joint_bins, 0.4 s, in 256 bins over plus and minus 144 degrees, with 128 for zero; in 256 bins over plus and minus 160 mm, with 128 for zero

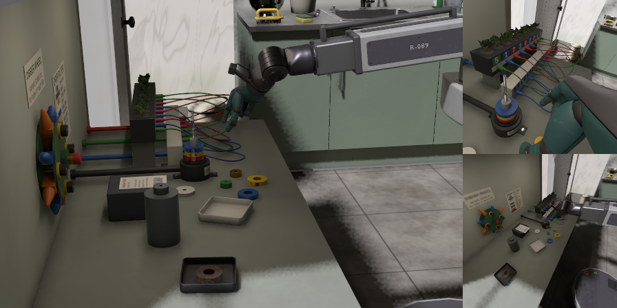R joints 3 83 73 -39 -61 107, 703 -135 964, 45 4 -89, 3 -100 -3, 40, tips 15 7 122, 15 88 122, 6 36 87, -8 31 78, -18 32 70. Torso joints 705. Camera 906 1580 1486, -12 -94 -33, -99 13 -2

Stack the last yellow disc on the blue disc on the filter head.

124 120 105 123 128 141 110 128 128 128 128 128 128 128 128 128 128 128 128 128 128 128 128
